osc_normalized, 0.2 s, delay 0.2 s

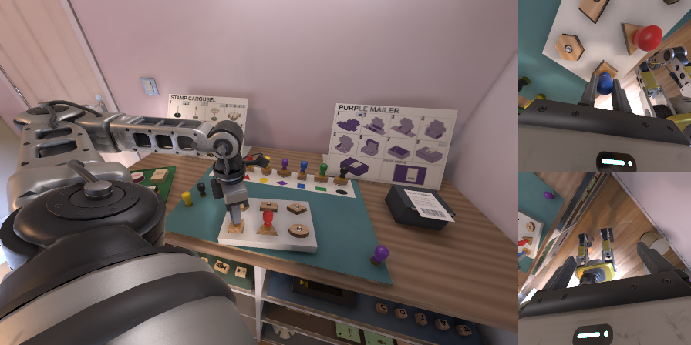R 301 -160 394, 0 0 -100, 0 -100 0, 110. L 247 342 93, 0 0 -100, -36 -93 0, 25. Base. Head 50 35. Camera 97 67 440, 53 63 -57, 76 -64 0

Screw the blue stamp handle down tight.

[0.000, 0.000, 0.000, 0.000, 0.000, 0.000, -1.00, 0.000, 0.000, 0.000, 0.000, 0.000, 0.000, 0.70, 0.000, 0.000, 0.000, 0.000, 0.000]
